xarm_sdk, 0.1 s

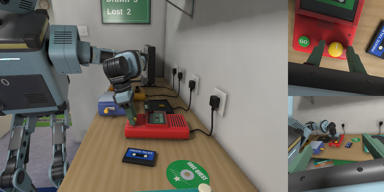R 442 -91 425, -9 99 -7, 99 10 8, 110. L 343 498 72, 7 26 -96, 96 -27 -1, 48. Camera 912 408 366, -92 22 -33, 23 97 0
right.set_servo_cartesian([442.4, -90.6, 424.5, 130.3, -83.8, 145.2])
right.set_gripper_position(850)
left.set_servo_cartesian([342.6, 497.9, 71.9, -179.6, -15.4, 74.1])
left.set_gripper_position(370)

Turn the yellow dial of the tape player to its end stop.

right.set_servo_cartesian([442.5, -90.5, 424.4, 130.3, -83.9, 145.2])
left.set_servo_cartesian([342.6, 498.0, 71.9, -179.5, -14.9, 73.6])
left.set_gripper_position(223)
